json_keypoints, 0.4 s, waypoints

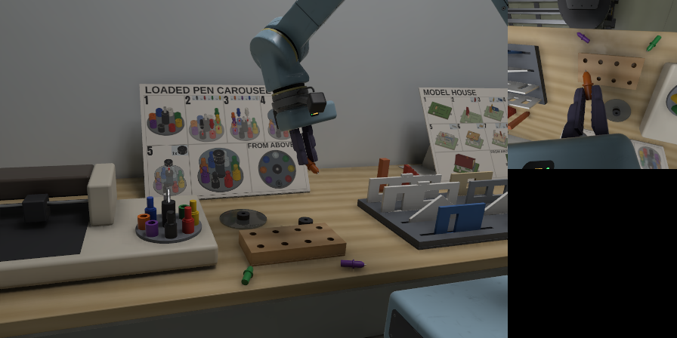R 405 254 180, -26 -21 -94, -28 95 -13, 10. Camera -221 527 358, 92 -27 -29, -27 -96 4
{"arm": {"points": [436.7, 279.0, 292.7, 409.4, 239.6, 181.6, 400.9, 268.3, 177.6]}}

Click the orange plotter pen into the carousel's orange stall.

{"arm": {"points": [400.1, 407.1, 316.1, 423.8, 382.5, 200.6, 420.7, 402.4, 197.6]}}
